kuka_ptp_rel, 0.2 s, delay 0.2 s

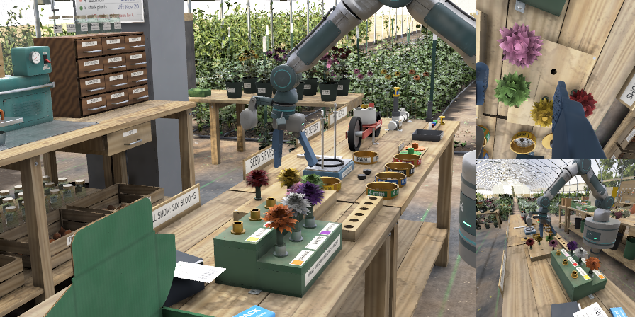R joints 18 45 89 0 41 94, 638 -199 178, 9 -3 -100, 92 -37 9, 90. Torso joints 271. Base. Camera 642 1566 613, 6 -97 -23, -100 -6 -3

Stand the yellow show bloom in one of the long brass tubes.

PTP_REL {A1 3.08, A2 2.87, A3 -4.88, A4 0.78, A5 1.62, A6 -3.91}
